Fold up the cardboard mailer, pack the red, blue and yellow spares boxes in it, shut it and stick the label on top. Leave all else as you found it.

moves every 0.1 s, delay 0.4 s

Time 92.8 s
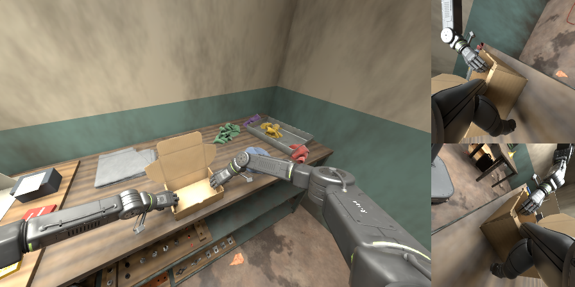C536 R502648367482593533413500451036t513515605i518564605m504565606r489565602l477566591e575583315 L446648338485592535409501459037t513484604i518435605m503435605r489436602l477435592e384576265 E487536

Lm501507498
R508514502 Lr500501500
Lm501507498
Li499523493
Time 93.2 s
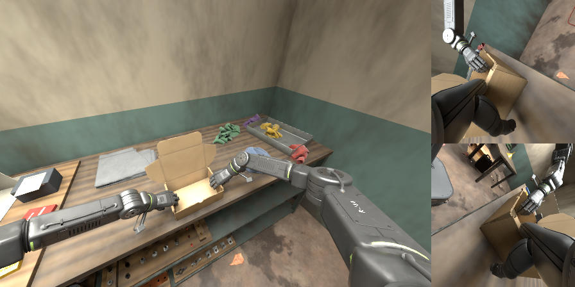C536 R502648368482593532413499451035t513515605i517563605m504564605r489564602l477566591e574583315 L446648339486593534409502459036t513484604i518436605m503436605r490437602l477435592e385576267 E487536

Lr499501500
hold
R508513502 L493514497
R508509502 L492510497
R508505503r501497499e506498498 L492505496m500507499
R509501503 L491502496
R510498503i500487496 L491499495r501500500
R511497504 L489498495
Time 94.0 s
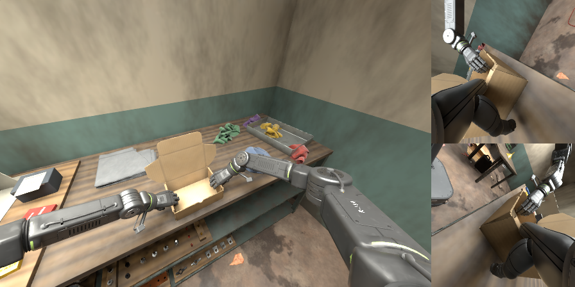C536 R502648367482593531413499451035t513515605i517563605m503563605r489563602l477566591e574583315 L446648339487593534409502459035t513484604i517436605m503437605r489437602l477435592e385576267 E487536

R512497504i500486496 L489498494
R512498504 L489500495i500525493m501509497
Ri500484497 Lr500501499
R511503504i500483497m501489497r500494500 L490506495i500526493
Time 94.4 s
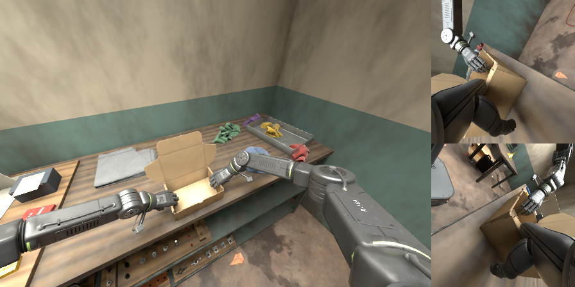C536 R502647366482593532413500451036t513515605i518564605m503564605r490564602l477566591e575581314 L446647337485593534409500459036t513484604i517435605m503436606r489436602l477435592e384575265 E487536

R511505505i500482497 L490509495m500510497r500502499
R511508505m500488497r500493499l500499500 L490511495i500527493m500511497
R511509504i499481496m500488496 L490511495i500528492
R512509504i499481496m500487496 L491510495
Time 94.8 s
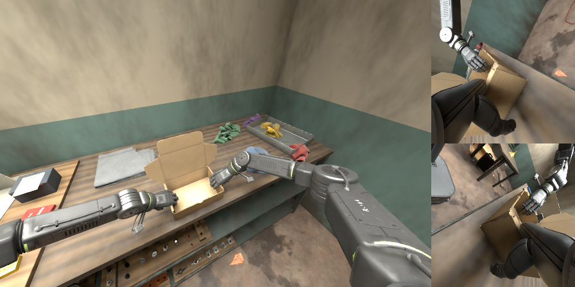C536 R502646366483592534413502451038t513515605i518566605m503566606r490566602l477566591e577581314 L446646337483592535409499459037t513484604i517434605m504435606r490435602l477435592e384575264 E487536

Ri499481496r500493499l500499501 L491510495m500509497r500500501
Ri499481496m500487496
Ri499480496r500493499
Rm500487496l500499500
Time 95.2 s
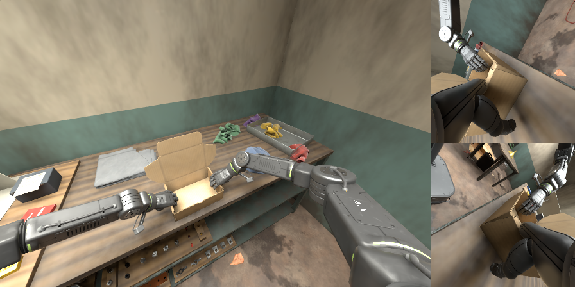C536 R502647367483593534413501451037t513515605i518565605m504565605r490565602l477566591e576581315 L446647337483592534409499458035t513484604i519437606m504437605r490436602l477435592e384576265 E487536

R512508505i499480495r501492499l500500499
Rm500487496r501492498
Rm500486496
R512509505i500480495 L491510495
R512510505 L491512495
R512512504 L491513495m499508497
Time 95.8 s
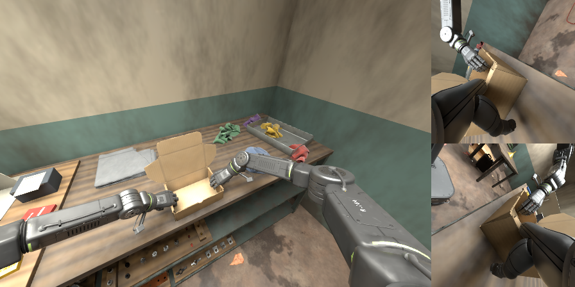C536 R502647367483593532413501451036t513515605i518564606m503565605r490564602l477565592e575582315 L446647338484593534409500458035t513484604i520437606m504437605r490436602l477435592e384576265 E487536

R511514504i499480495 L492515495i497524491
hold
Ri499480495 Lm500507498
Rm501486496 L491515496i500523492
Rm501487495r500493499 Lm501506498e498503496
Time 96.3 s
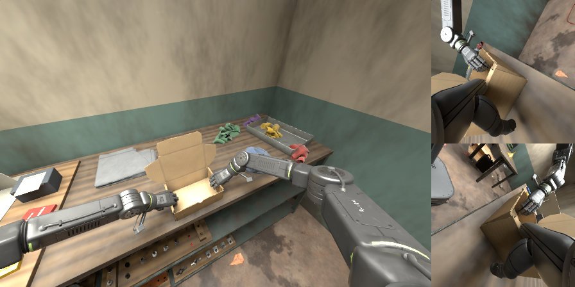C536 R502648367482593532413500451036t513515605i518564605m503564605r490564602l477565591e575582315 L446647338484593534409500458034t513484604i519438605m503438605r490436602l477435592e384576266 E487536

R512514505 Li500522493
Rm501487495 Li500522493
hold
Lm501505498
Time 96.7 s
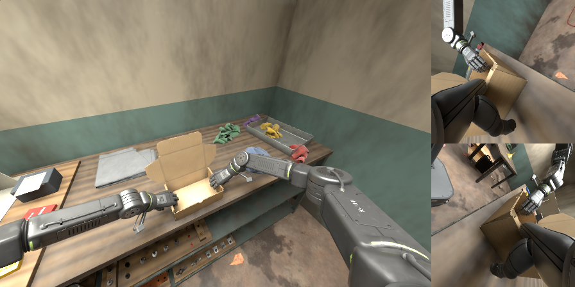C536 R502648367482593531413499451035t513515605i517563605m503563605r490563602l477565591e574583316 L446648338486593533409501458034t513484604i517438605m502438605r490436602l477435592e385576267 E487536

Lm501505499
Rr501494499 Li500521494
Lm501505499
R511515504m501487496 L491516496i501521494
Ri500481494 L492517497m501504499
R510516504 Li500521494
R510517504 L493518497i499520494
R510518503i500481495 L493519497m500504499
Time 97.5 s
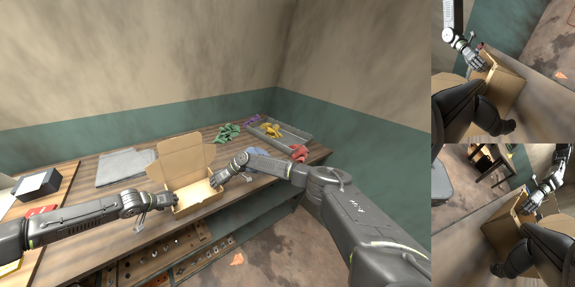C536 R501648368481593531413499451035t513515605i517563605m504563605r490563602l477565591e574583316 L446648338485593533409501458034t513484604i518438605m504438605r490436602l477435592e385575267 E487536

R509519503 L494520497
Rm500488496r500495499 L494520498i500519495
R508519503i499482495 L494520498m500503499
R508520502m500489496 L495520499i500518495
R507519502i499483496r500497500 L496520499i500517496m500501500
